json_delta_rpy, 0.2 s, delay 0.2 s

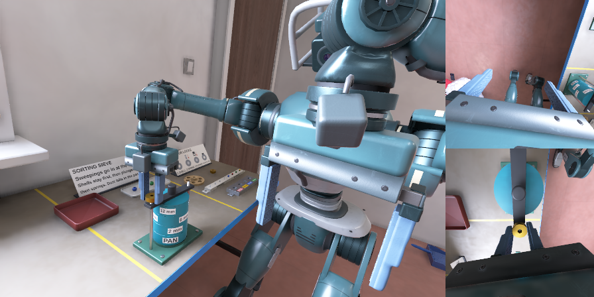R 416 -228 162, -1 1 -100, -38 93 1, 28. L 457 151 291, 0 0 -100, 0 -100 0, 110. Base. Camera 685 210 439, -72 -63 -28, -67 73 10

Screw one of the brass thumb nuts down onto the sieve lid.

{"right": {"position": {"x": 0.1, "y": 0.0, "z": 0.0}, "rotation": {"roll": -0.2, "pitch": 0.4, "yaw": -23.4}, "grip": 0.20}}
